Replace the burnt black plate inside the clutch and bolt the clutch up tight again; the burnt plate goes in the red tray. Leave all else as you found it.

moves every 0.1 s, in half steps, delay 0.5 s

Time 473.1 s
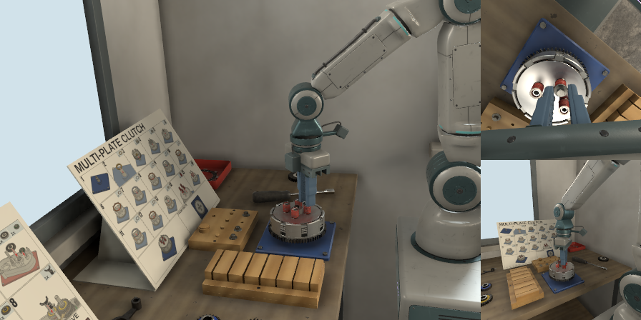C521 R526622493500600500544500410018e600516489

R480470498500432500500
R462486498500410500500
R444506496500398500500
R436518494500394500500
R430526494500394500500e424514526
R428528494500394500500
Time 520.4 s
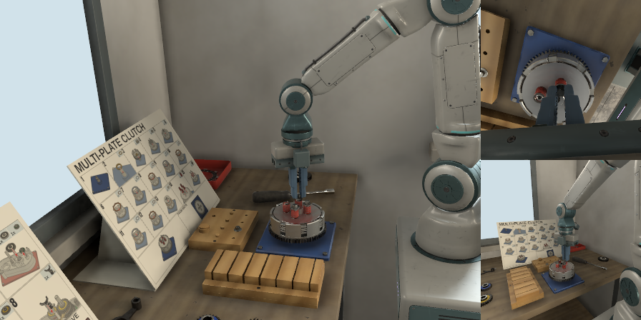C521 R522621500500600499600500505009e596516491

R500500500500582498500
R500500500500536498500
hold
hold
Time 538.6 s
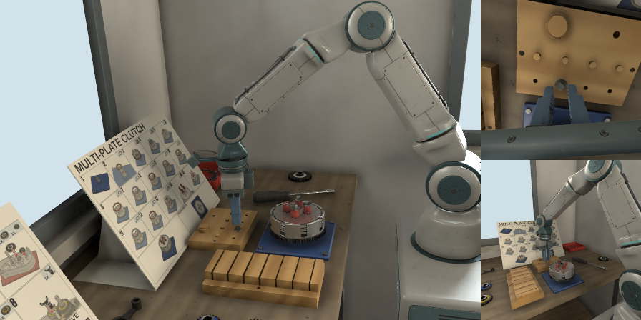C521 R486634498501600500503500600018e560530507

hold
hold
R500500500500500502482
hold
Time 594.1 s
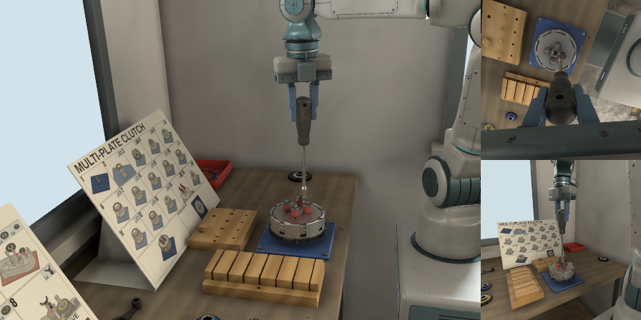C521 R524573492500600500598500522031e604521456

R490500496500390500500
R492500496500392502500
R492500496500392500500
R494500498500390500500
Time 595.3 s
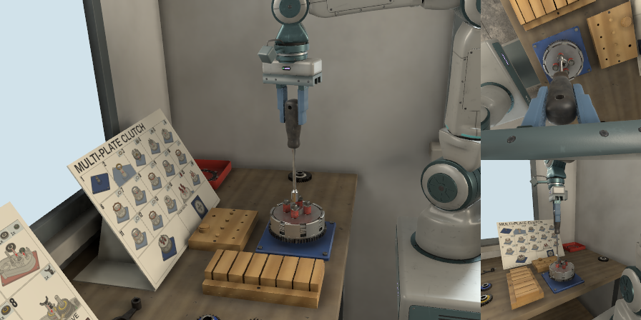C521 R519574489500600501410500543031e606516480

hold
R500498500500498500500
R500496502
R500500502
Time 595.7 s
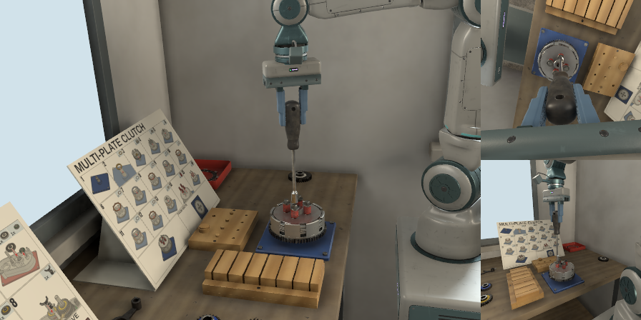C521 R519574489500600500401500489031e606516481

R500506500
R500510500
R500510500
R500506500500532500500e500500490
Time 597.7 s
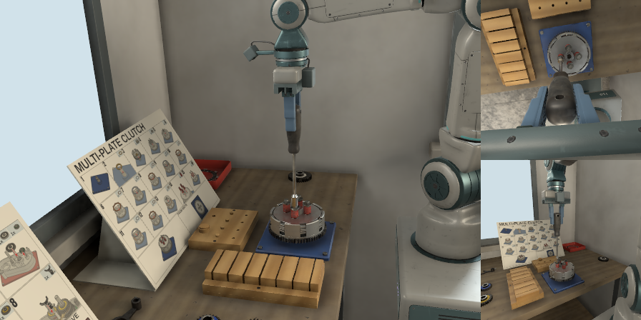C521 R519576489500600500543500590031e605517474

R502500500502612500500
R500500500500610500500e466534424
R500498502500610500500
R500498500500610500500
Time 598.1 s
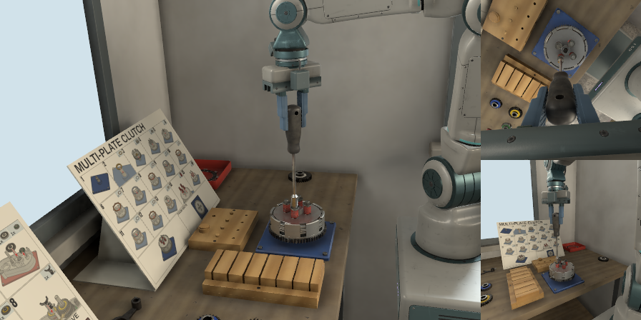C521 R519576489501600500596500529031e603518466

R500498500500608500500
R500500500500578500500
R500500500500534500500
hold
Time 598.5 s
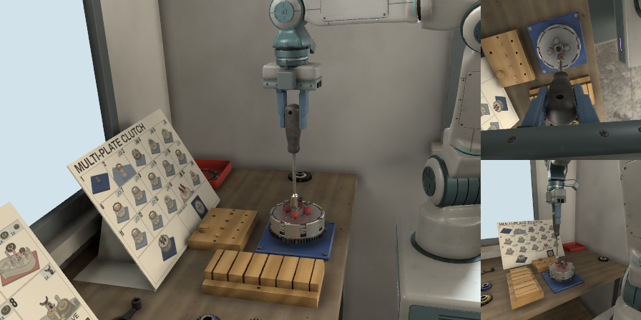C521 R519576489500600500586500449031e598524451

hold
R500498500500492500500
R500498500500486500500
R500494502
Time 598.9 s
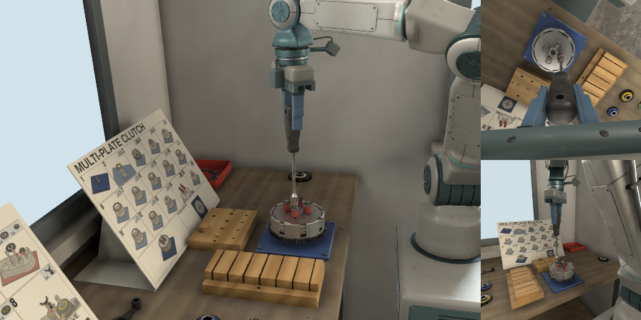C521 R519576488500600500529500404031e589532438

R500490502
R500488500
R502488500
R502486500
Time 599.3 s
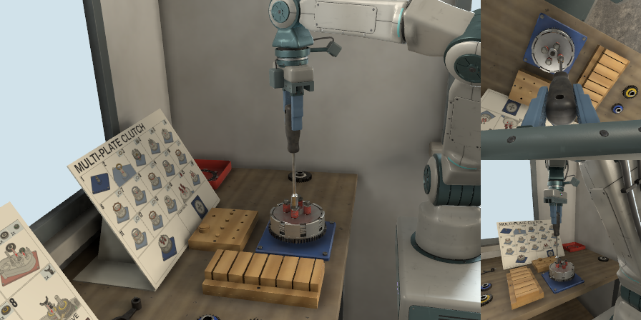C521 R519576488500600500528500404031e589532438

R500488502500492500500e498498504
R500492502500450500500
R500498504500408500500
R504500508500388500500
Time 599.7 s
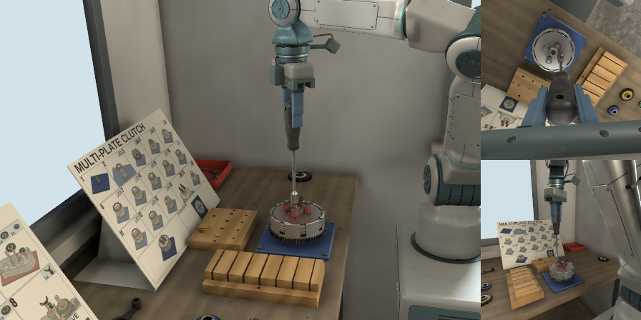C521 R519575489500600500532500405031e590531439

R504500510500384500500
R504500510500382500500e536466578
R504500514498382500500e528474570
R504500516500384500500e522480564
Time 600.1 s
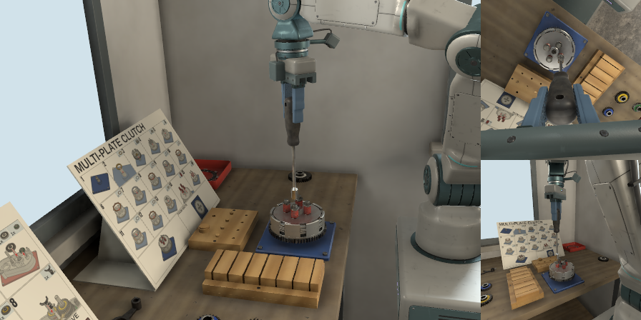C521 R519573489500600500546500411031e591529442

R504500516500384500500e518486554
R506500516500382500500e512492542
R506500516500382500500e510494532
R506500516500382500500e508494526
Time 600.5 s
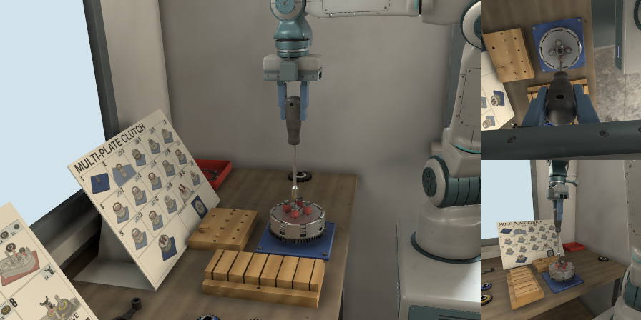C521 R520572491500600500597500477031e601520459

R506500516500384500500e506496522
R504500516500384500500e506498518
R504498516500382500500
R504498512500382500500
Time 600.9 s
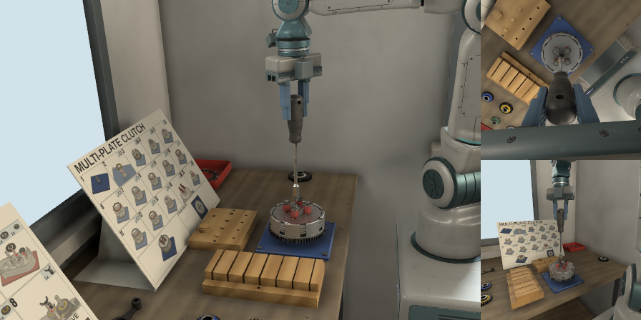C521 R521573494500600500580500560031e605517470

R504500510500382500500
R502502506500382500500
R502502504500382500500
R500502502500382500500
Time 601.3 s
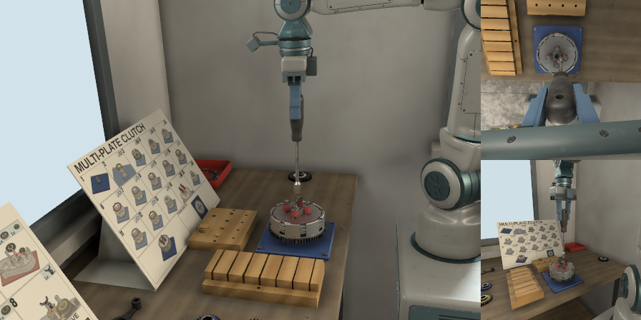C521 R522573498500600500505500600031e606516475

R500502500500390500500
R500502500500432500500
R502500500500476500500
hold
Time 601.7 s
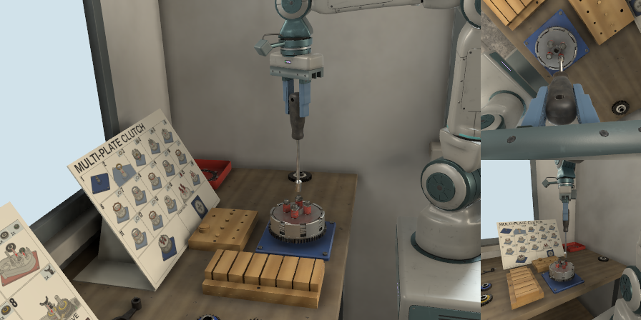C521 R522573500500600500426500567031e607516479

hold
R500500502
R498502502
R498504504
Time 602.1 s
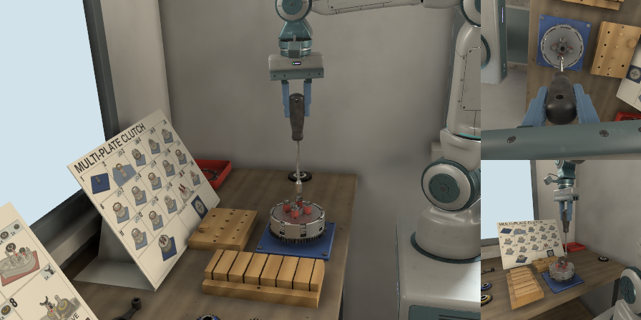C521 R522573500500600501400500501031e608516481

R500508502
R502510502
R500510500
R500508500500508502500
R500506500500546500500
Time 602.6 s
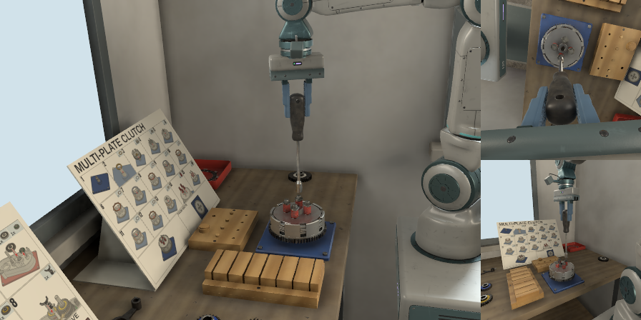C521 R522573500500600501400500500031e608516481

R500504500500588500500e496502488
R500500500500480500500
hold
hold
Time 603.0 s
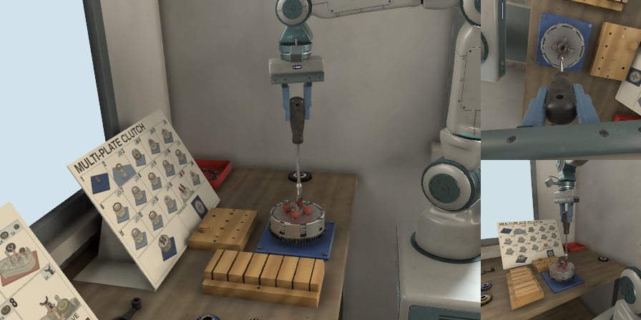C521 R522575501500600501400500500031e608516481

hold
hold
hold
hold
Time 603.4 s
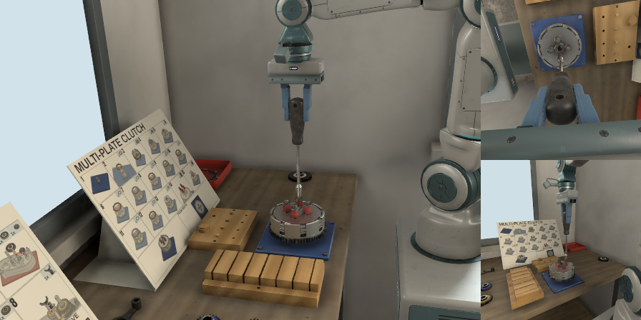C521 R522576501500600501400500508031e608516480

R500502500500508500500
R500504500500546500500
R500504500500586500500
R498504498500606500500
R498504498500610500500
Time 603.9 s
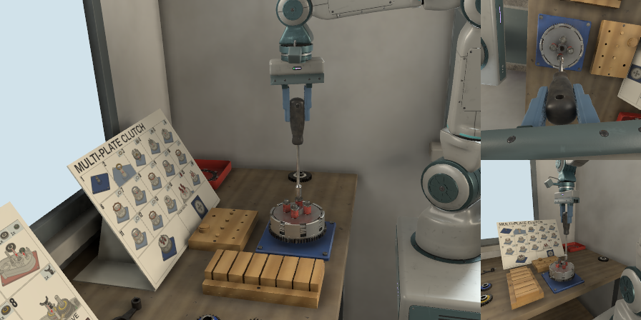C521 R522576501500600501400500505031e608516480

R498504500500610500500
R500504500500610500500
R500504498500612502500
R500502498502612500500
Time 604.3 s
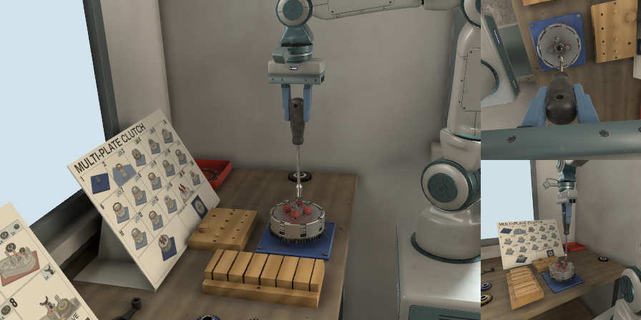C521 R523576501500600501411500546031e608516479

R498502500500610500500
R498502502500610500500e494500486
R500502502502610500500
R500502498502610500500
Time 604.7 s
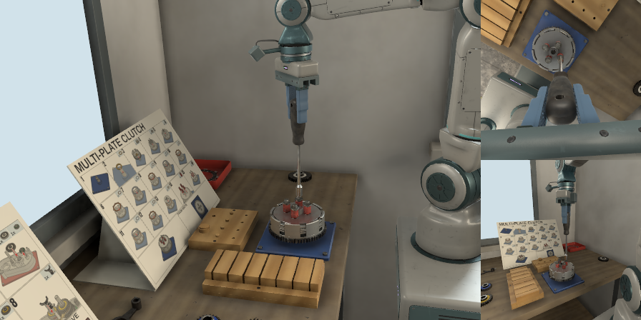C521 R523576500501600500472500596031e607516479

R500500500500610500500
R500500502500610500500e492504478
R500498500500610500500
R500498498502610500500
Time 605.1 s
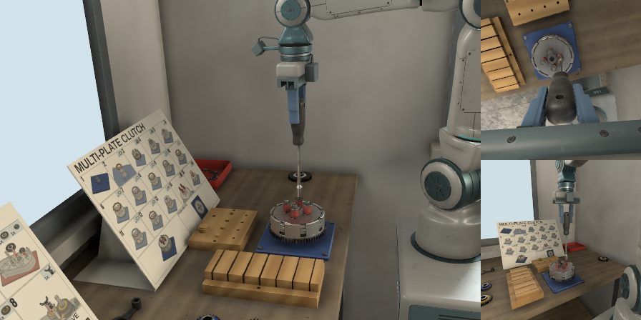C521 R523576500501600500551500586031e606516477

R502498500502608500500e488508464
R502498500500608500500
R500498500500610500500e478514452
R500498500500610500500
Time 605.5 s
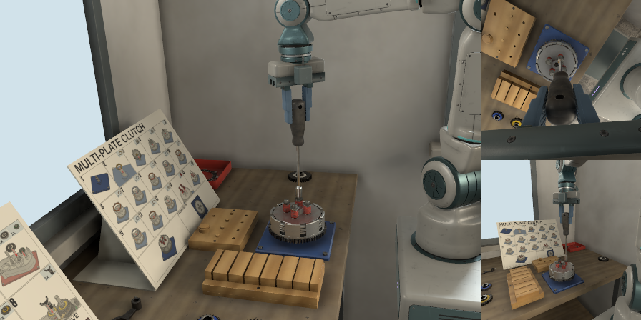C521 R522576500501600499598500521031e605517473

R500498500500610500500
R500496500500602500500e462526440
R500496498500562500500
R500498498500522500500
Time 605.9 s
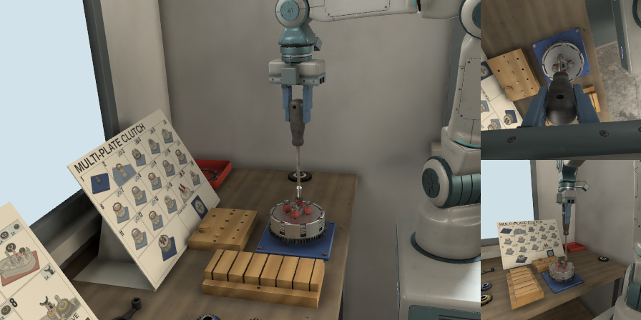C521 R523577500500600499582500443031e603518465

R502500502
hold
hold
hold
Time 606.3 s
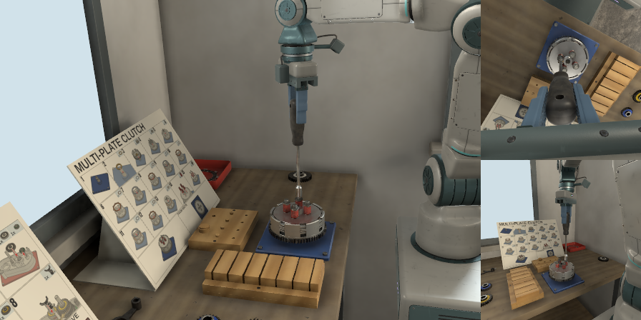C521 R522576500499600500520500402031e596523453

R500500500500494500500
R500500500500488500500
R500496500500490500500
R500492500
R500490500
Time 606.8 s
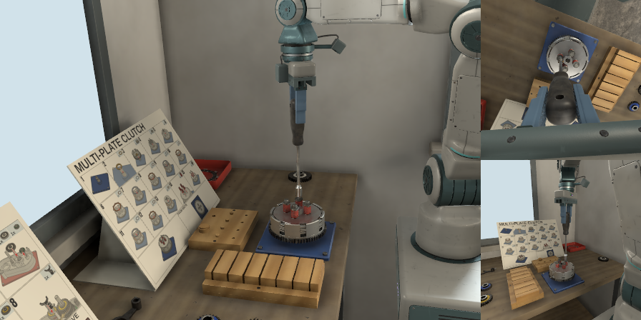C521 R523576500499600499516499401031e595524451

R500492502
R500492502
R500492500500492500500
R500494498500452500500
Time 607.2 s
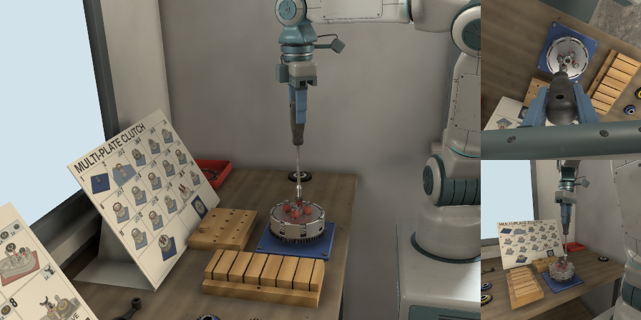C521 R523576500499600499522500402031e596523452

R500496498500408500500
R498500498500386500500
R496500494500382500500
R496500490500382500500e518488544
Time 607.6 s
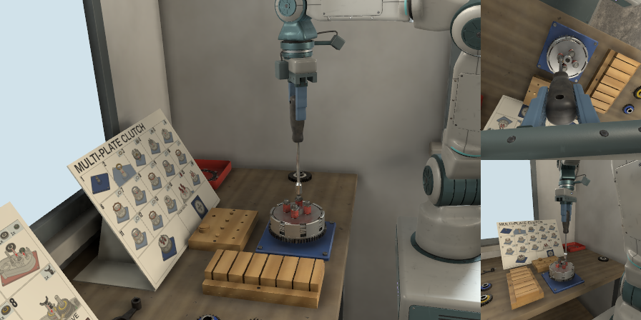C521 R522574500499600499522499403031e596523453

R496500488500382500500e514492534
R496500486500384500500e512494532
R496500486500384500500e508494530
R496500486498382500500e506496526
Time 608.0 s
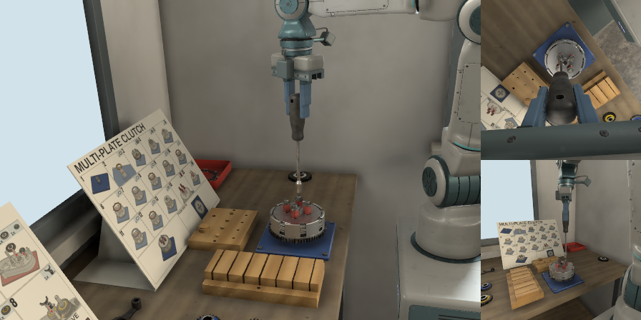C521 R522573500500600499572500430031e601519463

R494500486500382500500e504496522
R494500484500382500500e502496518
R494500484500382500500
R494500486500382500500
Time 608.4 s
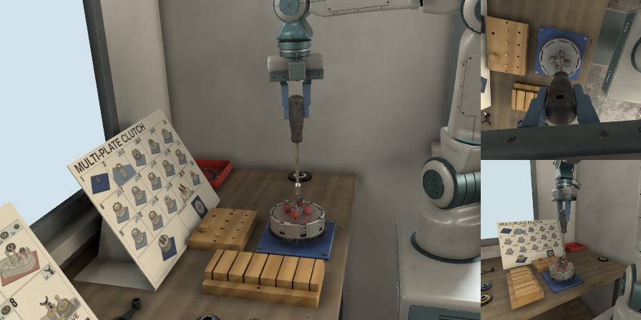C521 R522574497500600500599500511031e605517471

R496498486498382500500
R496498486500382500500
R496500488500382500500
R496500490500382500500
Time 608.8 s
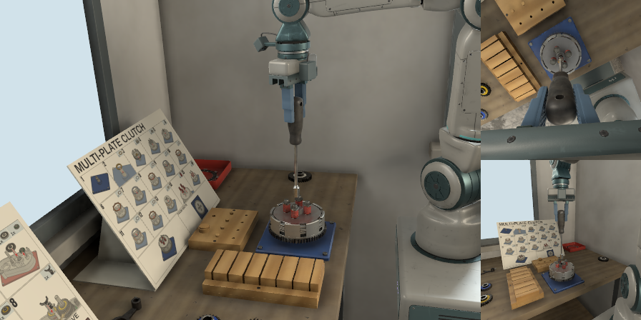C521 R520574494501600500555499584031e606516476

R498500492498382500500
R498500494500382500500
R498502498500382502500
R500502498500382500500
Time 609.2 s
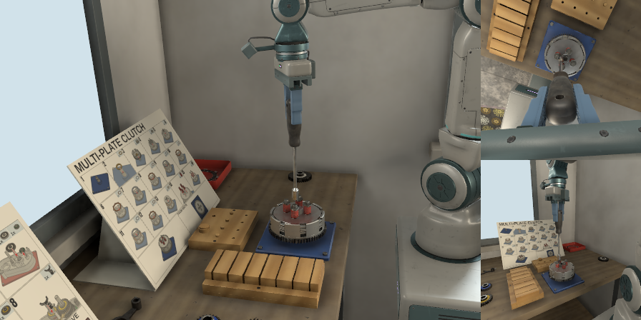C521 R520574491500600501470500595031e606516479

R502502498500390500500
R500502500500432500500
R500500502498476500500
hold
